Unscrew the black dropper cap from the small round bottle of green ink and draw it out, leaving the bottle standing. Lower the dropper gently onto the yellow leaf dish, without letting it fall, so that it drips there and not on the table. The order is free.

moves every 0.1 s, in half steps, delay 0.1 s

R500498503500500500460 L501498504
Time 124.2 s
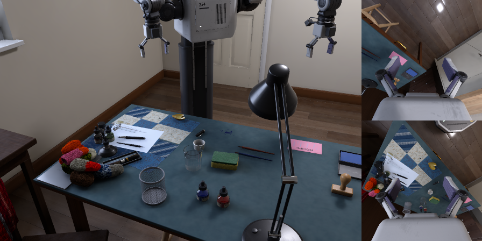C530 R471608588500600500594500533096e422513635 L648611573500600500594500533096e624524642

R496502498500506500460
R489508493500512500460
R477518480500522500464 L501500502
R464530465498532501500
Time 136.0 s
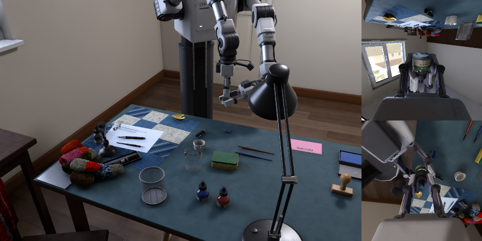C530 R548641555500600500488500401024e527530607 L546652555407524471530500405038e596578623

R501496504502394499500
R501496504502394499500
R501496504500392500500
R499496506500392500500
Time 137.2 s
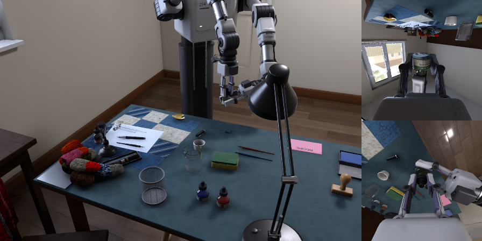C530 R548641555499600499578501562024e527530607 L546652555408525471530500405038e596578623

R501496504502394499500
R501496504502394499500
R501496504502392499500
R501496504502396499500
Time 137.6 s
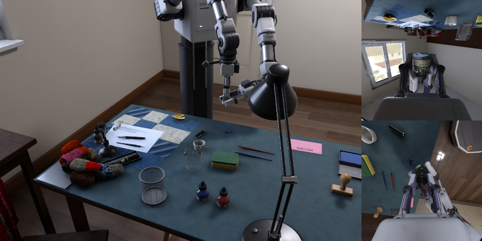C530 R548641555500600499510501599024e527529608 L547652555408525471530500405038e596578623

R501496504503394500500
R499496506503394500500
R499496506503396497500
R499494506503394497500
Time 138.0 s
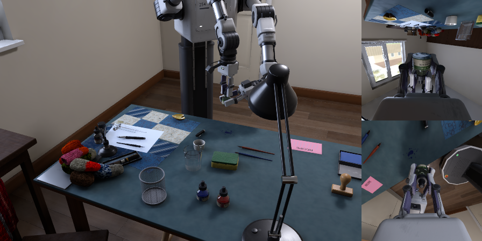C530 R548641555500600499437501577024e527529608 L546652556407524471530500405038e596578623

R499494506503394500500
R501494504503398500500
R501494504503416500500
R499494506502440499500
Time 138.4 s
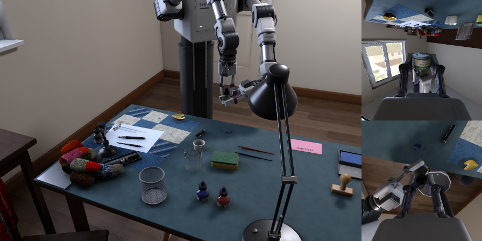C530 R548640555500600500401500512024e526529607 L546651555407524471530500405038e596578623

R499494506502468499500
hold
hold
L501500502500500500518
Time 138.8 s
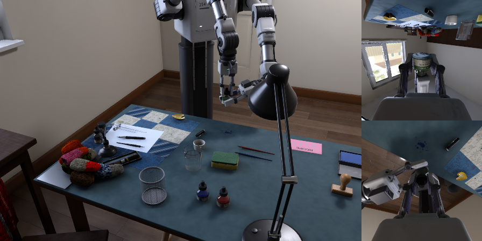C530 R548640555500600499400500492024e526529607 L546651555407525471530500405038e596578623

hold
hold
hold
R500500503500506500500 L501496504500500500524
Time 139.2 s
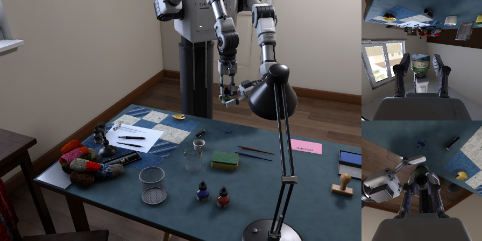C530 R548640556501600500400501492024e526529607 L547652555407525471530500405056e596578623

R500500503498544501500 L505496506
R500498503498586501500 L513494507
R501496504500606500500 L530490512
R503496503500608500500 L544486516
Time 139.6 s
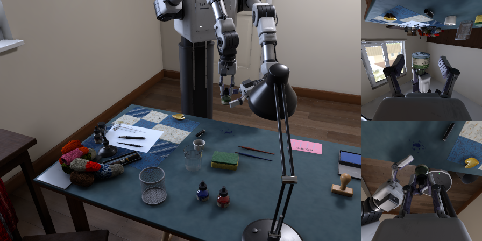C530 R547640556500600500406500533024e526529607 L549651556408525471530500405080e597577623

R501498502501608502500 L548484518
R500498503501606502500 L545486518500500500500
R500498503500610500500 L534488514
R500498503498608501500 L520492509
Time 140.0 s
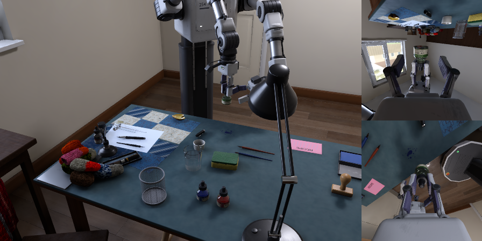C530 R548640556500600500459500591024e526529607 L559648559408525471530500405080e603572623

R500498503498608501500
R500498503500608500500
R500498503500608500500 L500498503
R500498503500608500500
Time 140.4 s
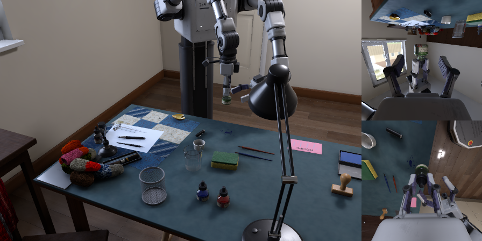C530 R548640556500600500538500593024e526529608 L560648560408525471530500405080e605571623

R500498503500608500500
R497496503500602500500
R488498502500572500500
R476498499500540500500
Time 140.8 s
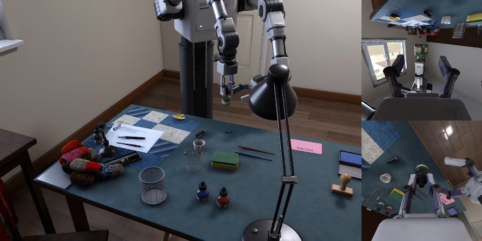C530 R547640556500600500591500541024e526529607 L560648560408525471530500405080e605571623

R452500495500530500500
R427500492498534501500
R407500490498538501500
R398500487500538500500
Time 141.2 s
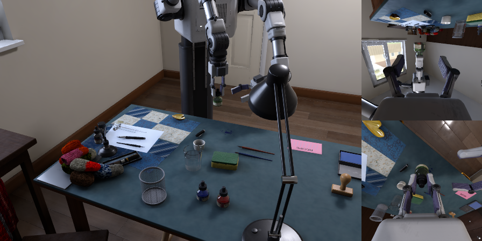C530 R535640554500600500599500517024e519527604 L560648560408525471530500405080e605571623

R395500487501538502500
R392500487500540503500
R392500487500540503500
R393500485500538503500
